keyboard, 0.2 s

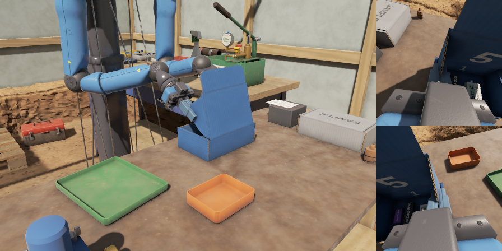R 18 307 882, 56 52 -65, -76 0 -65, 6. L 180 306 1022, 57 53 -63, -74 -1 -68, 6. Base. Camera 440, 0 36 93, 100 0 0

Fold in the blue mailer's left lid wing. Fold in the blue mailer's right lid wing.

R> a4 f9 w4 k4 e3 l6 x6 L> a10 f9 k6 q4 l4 x6
